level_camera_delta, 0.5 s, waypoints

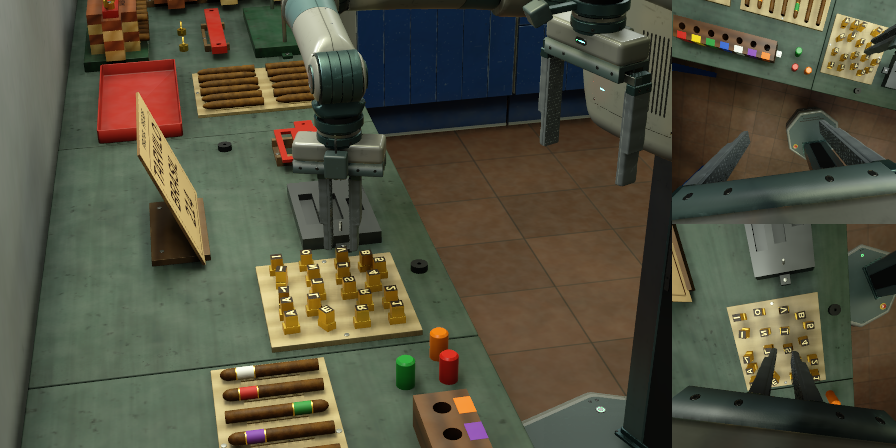R -15 816 1451, -1 100 0, 99 1 -14, 26. L 295 596 1264, 0 100 0, -51 0 86, 128. Base. Camera 921, -1 48 88, 100 3 0

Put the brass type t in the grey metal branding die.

R502538540500481499500 L500500501500500500500 B500500500
